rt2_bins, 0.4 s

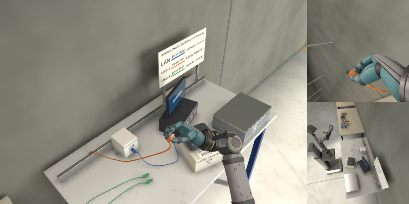R 294 118 657, -3 95 31, 96 -6 27, 6, tips 13 29 104, 18 46 105, 4 48 105. Base. Camera -54 500 1219, 57 -52 -64, -70 -71 -4

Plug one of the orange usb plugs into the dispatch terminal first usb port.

0 128 128 131 128 128 128 255 128 128 128 128 128 128 128 128 128 128 128 128
